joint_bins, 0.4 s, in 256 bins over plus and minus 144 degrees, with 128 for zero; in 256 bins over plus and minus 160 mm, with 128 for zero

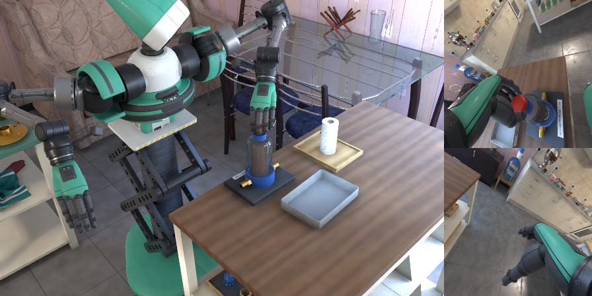R joints 80 120 -65 131 -96 58 -147, 369 -448 211, 0 1 -100, 97 -25 0, 96, tips 15 -12 123, 21 106 124, 4 106 125, -13 107 122, -28 104 102. L joints 148 64 -128 128 111 -48 0, 415 126 232, -1 0 -100, -57 82 0, 35, tips 14 -23 124, 21 -72 125, 4 -74 125, -13 -68 122, -27 -70 110. Torso joints 229. Base. Camera 1259 -702 968, -64 52 -57, 65 76 -5

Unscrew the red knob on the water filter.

128 128 128 128 128 128 128 255 128 128 128 128 128 128 128 128 128 128 128 128 128 128 128 124 124 136 134 104 114 181 53 130 125 126 128 129 127 128 128 128 128 128 128 128 128 128 129 128 128 128
